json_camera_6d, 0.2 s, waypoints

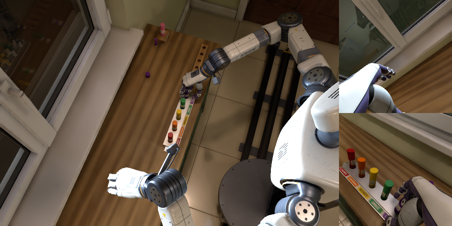R 91 -75 1479, -3 68 73, -100 0 -4, 27, tips 15 18 124, 15 76 125, 6 43 73, -10 41 66, -21 39 60. L -100 207 970, -1 40 92, 94 30 -13, 96, tips 15 12 123, 21 -106 124, 4 -106 125, -13 -107 122, -28 -104 102. Base. Camera 2144, 1 -40 -92
{"right": {"position": [0.091, -0.075, 1.479], "rotation": [0.028, 0.734, -0.678, -0.999, -0.003, -0.044], "gripper": 0.027, "thumb": [0.015, 0.018, 0.124], "index": [0.015, 0.076, 0.125], "middle": [0.006, 0.043, 0.073], "ring": [-0.010, 0.041, 0.066], "little": [-0.021, 0.039, 0.060]}, "left": {"position": [-0.100, 0.207, 0.970], "rotation": [0.329, -0.864, 0.382, 0.944, 0.304, -0.126], "gripper": 0.096, "thumb": [0.015, 0.012, 0.123], "index": [0.021, -0.106, 0.124], "middle": [0.004, -0.106, 0.125], "ring": [-0.013, -0.107, 0.122], "little": [-0.028, -0.104, 0.102]}, "base": [0.000, 0.000, 0.000]}

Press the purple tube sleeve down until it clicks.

{"right": {"position": [0.094, -0.079, 1.470], "rotation": [0.016, 0.723, -0.691, -1.000, 0.010, -0.012], "gripper": 0.027, "thumb": [0.015, 0.018, 0.124], "index": [0.015, 0.076, 0.125], "middle": [0.006, 0.043, 0.076], "ring": [-0.010, 0.041, 0.066], "little": [-0.021, 0.039, 0.060]}, "left": {"position": [-0.103, 0.205, 0.972], "rotation": [0.329, -0.864, 0.382, 0.944, 0.303, -0.128], "gripper": 0.096, "thumb": [0.015, 0.012, 0.123], "index": [0.021, -0.106, 0.124], "middle": [0.004, -0.106, 0.125], "ring": [-0.013, -0.107, 0.122], "little": [-0.028, -0.104, 0.102]}, "base": [0.000, 0.000, 0.000]}
